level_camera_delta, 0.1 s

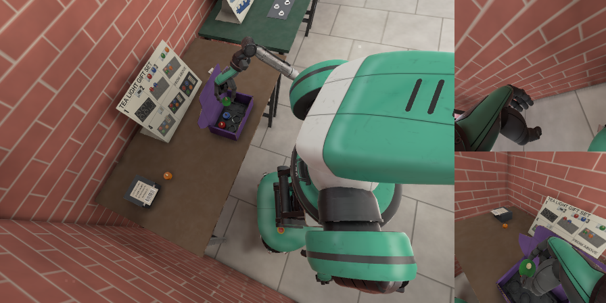R -110 730 533, -2 90 -43, -100 -1 1, 19, tips 14 23 124, 15 69 125, 6 45 63, -10 42 56, -22 42 51. L 286 1281 -164, 2 100 1, 3 -1 100, 46, tips 15 -16 125, 21 -77 125, 4 -77 125, -12 -78 122, -27 -79 109. Base. Camera 1784, -13 92 37, 99 14 0

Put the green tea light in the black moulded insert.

R502550489505485500485t502513497i502487497m500500500r500500500l500500500 L500500500500500500501t500500500i500500500m500500500r500500500 B500500500
